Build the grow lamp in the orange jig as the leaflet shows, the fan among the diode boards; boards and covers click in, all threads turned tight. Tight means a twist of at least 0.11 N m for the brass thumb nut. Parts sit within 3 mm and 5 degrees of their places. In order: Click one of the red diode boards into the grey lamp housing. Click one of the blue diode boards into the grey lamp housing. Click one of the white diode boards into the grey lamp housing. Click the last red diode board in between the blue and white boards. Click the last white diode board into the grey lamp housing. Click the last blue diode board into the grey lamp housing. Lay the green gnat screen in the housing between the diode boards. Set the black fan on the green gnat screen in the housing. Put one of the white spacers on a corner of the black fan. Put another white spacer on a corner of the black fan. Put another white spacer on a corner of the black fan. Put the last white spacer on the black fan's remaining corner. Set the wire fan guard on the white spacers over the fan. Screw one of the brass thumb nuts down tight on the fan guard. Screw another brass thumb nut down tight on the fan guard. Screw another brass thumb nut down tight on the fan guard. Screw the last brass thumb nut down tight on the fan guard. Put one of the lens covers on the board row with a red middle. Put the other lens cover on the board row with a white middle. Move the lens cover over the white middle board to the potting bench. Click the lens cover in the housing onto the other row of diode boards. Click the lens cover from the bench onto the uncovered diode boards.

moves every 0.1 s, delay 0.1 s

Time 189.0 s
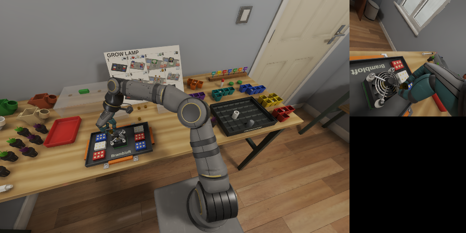C548 R428621337500600500423500436003t514527604i513549605m505536559e516572320

R501499500500508500500t504536480
R501499500500511500500m500500497
R501499500500513500500
R501499501500514500500
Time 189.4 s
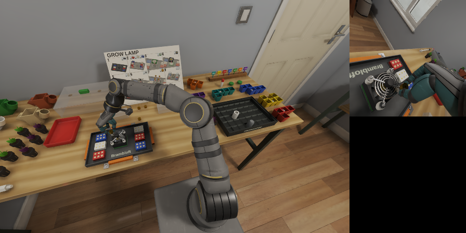C548 R428621337500600499416500446003t512527604i513550605m505537556e518569318

R500499501500515500500m500500498
R500499501500516500500
R500499501500517500500
R500499501500518500500
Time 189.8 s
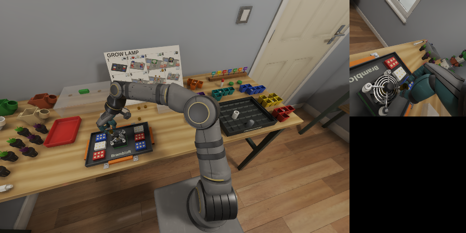C548 R428621336500600499407500464003t509528604i514549605m505537554e520565314

R500499501500518500500t510536480m500501499
R501499502500518501500
R501499502501518500500
R501499502501518500500t514536480i507468480
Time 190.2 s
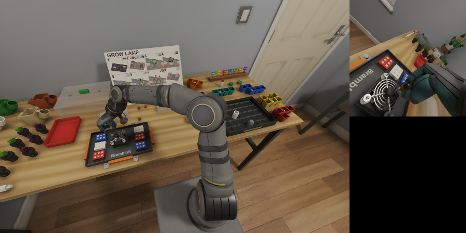C548 R428621336500600499401500486002t506528603i514549604m505537553e522560308

R500499502500518500500
R501498503500517500500
R501498503500515500500t517536480
hold
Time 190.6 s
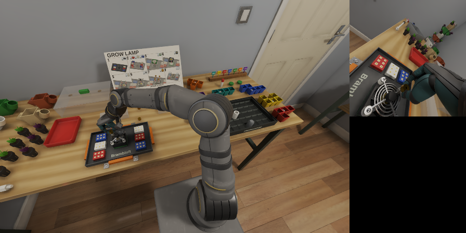C548 R428621336500600499400500505002t505528603i514548604m505538553e522557304

hold
hold
R501499502501505500500t517536479i507469480
R501499501500509500500
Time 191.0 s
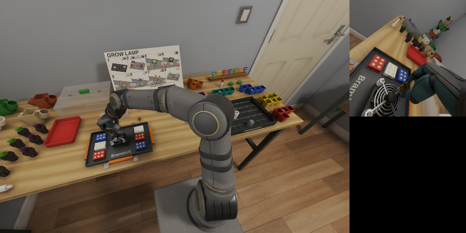C548 R428621337500600499401500511003t507528603i514549605m505538553e521555301

R501499501500511500500
R501499501500511500500
R501499501500512500500t518536478
R501499501500512500500
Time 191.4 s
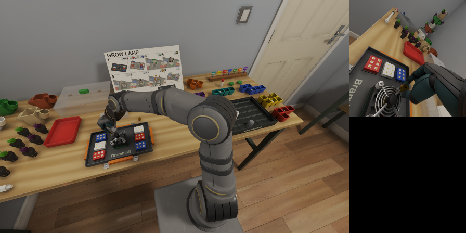C548 R428621337500600500403500523002t506528603i514548605m505538553e521554298

R501499501500509500500
R501499501500506500500
R500499500500504500500
R500499500500504500500
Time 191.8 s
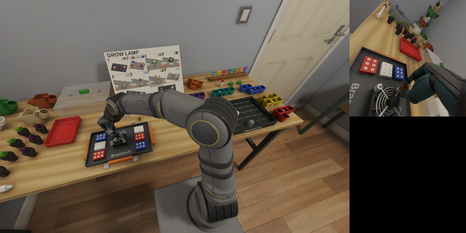C548 R428621337500600500406500534004t511527604i514549605m505538553e520553294

R500499500500504500500t515537477i508469481
R500499500500504500500
R500500500500507500500
R500499500500509500500
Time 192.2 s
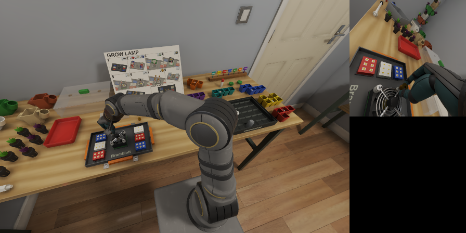C548 R428621337500600499408500539004t512527604i513549605m505538553e519552293

R500500500500498500500
Ri508470482
Rt509536479i507472483
R497499495
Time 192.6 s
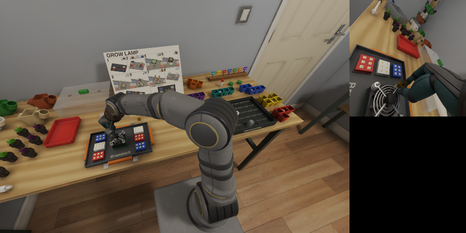C548 R428621338501600500407501537002t518528604i514547604m505537553e519553293

hold
R500500499500500500500
hold
R499500499
Rt498532481i506476483
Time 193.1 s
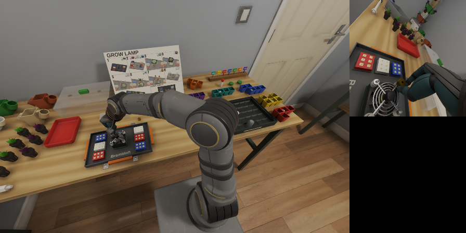C548 R430621339501600500407501537000t522532603i515537600m505537553e519553293

R493499496t496532482i503484489
Rt496532481i503488491
Rt498531481i502489491
Rt497525487i501495495m500500501
Rt495508496i497511503m500499505
Rt492490502i494527508m500501506
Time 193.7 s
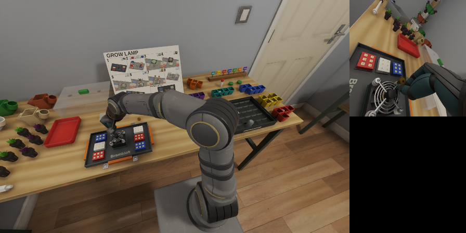C548 R430621339501600500407501537000t523533603i517529597m505537553e519553293

Rt493484503i493531508m500499508
Rt493484503i493533509m500500505
Rt494489502i493537509m500499504
Rt496497500i493540508
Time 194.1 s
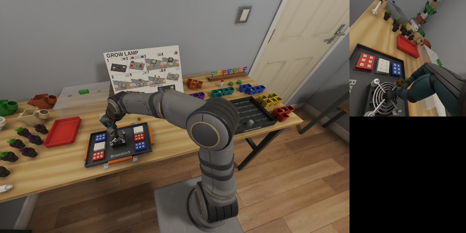C548 R429620339501600500407501537005t518519606i516536597m505537561e519553293

Rt497501499i494543507
Rt497502499i494547506
Ri495550505
Ri497545500
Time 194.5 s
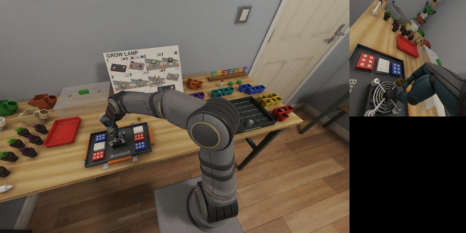C548 R429620338500600500407500537020t514518605i512565605m505536563e519553293

Rt499501500i500493500
Rt500502500i502476502
Rt500503500i502474502
Rt499504499i502485500
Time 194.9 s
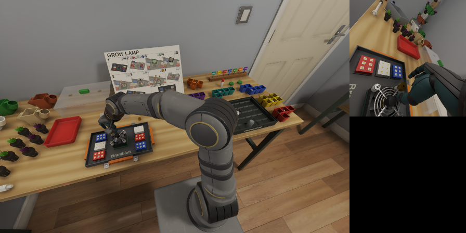C548 R428620338501600500407501537022t513518605i511569606m505536563e519553293

hold
Rt499504499
hold
Ri500499500
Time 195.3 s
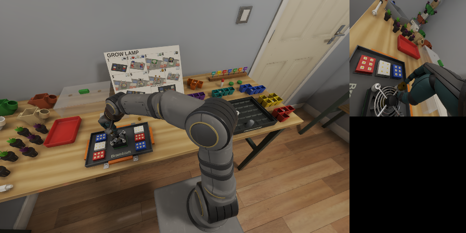C548 R428621338501600500407501537014t513521604i513560605m505536563e519553293

Rt499501500
Rt499500500
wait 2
R499499499t499499501
R498498497
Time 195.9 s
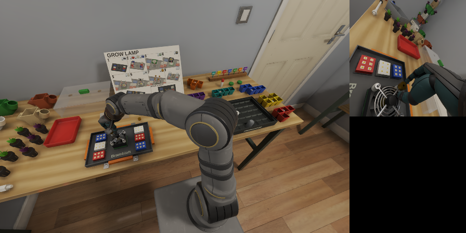C548 R428621338501600500407501537014t512522604i513559605m505536563e519553293

R498497497
R499496498t500499500
Rt501499500
hold
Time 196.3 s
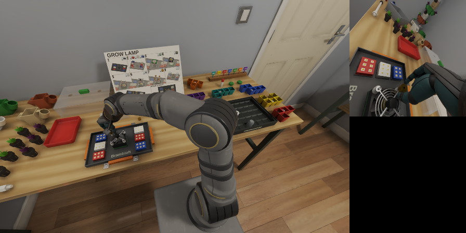C548 R428620337501600500407501537015t512520605i513559605m505536563e519552293

R501499501
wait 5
R501500501
hold
hold
R502496502
R503493504
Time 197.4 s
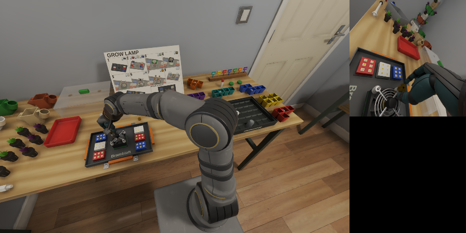C548 R428619337501600500407501537015t513520605i513559605m505536563e519552293

R503490504
R502491502
hold
R501497500
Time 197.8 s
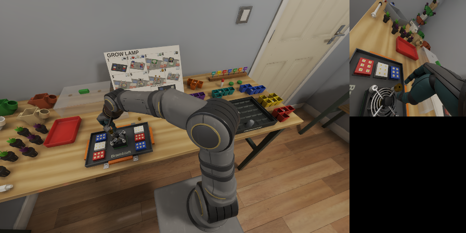C548 R429616338501600500407501537015t513520605i513559605m505536563e520552292

hold
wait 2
R500506498500500501500
R499511495
R499510495
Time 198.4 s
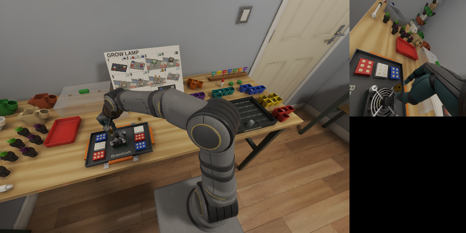C548 R428617337500600500407500537015t513520605i513559605m505536563e520552292

R500505498
R501501500
hold
hold
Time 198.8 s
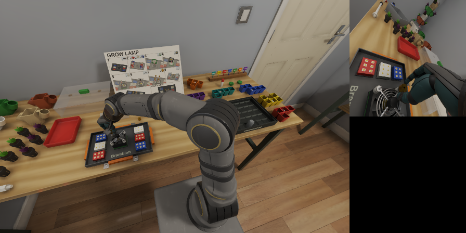C548 R428619336500600500407500537015t513520605i513559605m505536563e520552292

R501501501500498500500t500504500i500497500
R501503501500497500500t500506500i500495500
R501503501500497500500t500506500i500495500
R501502500500498500500t500506500i500495500
Rt500506500i500494500
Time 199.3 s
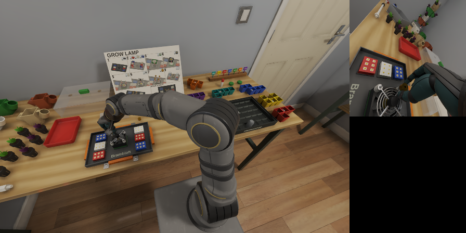C548 R428620336500600500406500534008t512525605i513555605m505536563e520552293

Rt500506500i500494500
Rt501503499i501497499
Rt502517494i503484494m500500498
Rt504530485i506471485m500500497
Rt506538477i508464477
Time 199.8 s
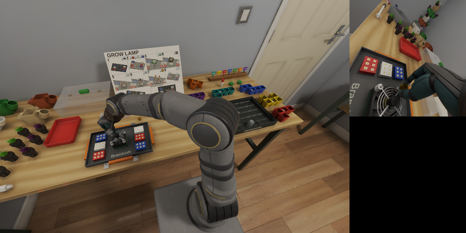C548 R428620336500600500406500534003t512528605i513552605m506536561e520552293

Rt506537478m500500497
Rm500500497
R500500501500503500500t508536479
R500500501500507500500m500500497
R500500501500510500500
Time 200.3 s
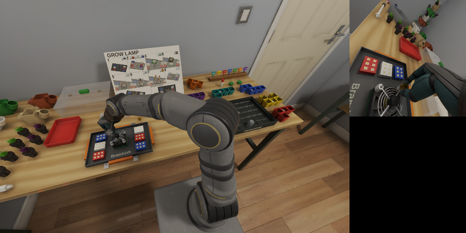C548 R428621336500600500407500537002t511529604i513551605m506537557e519552292

R501500501500511500500
R501500501500511500500t509537478m500500498
R501500501500510500500
R501500501500507500500
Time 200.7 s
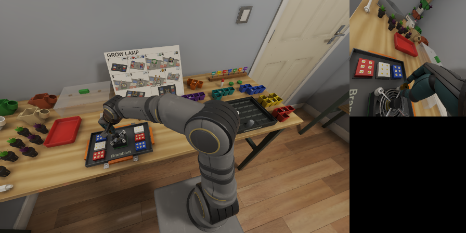C548 R428621336500600500413500549002t509529604i514551605m506537555e518551289

Rt511537478i507465478m500501498
hold
hold
hold
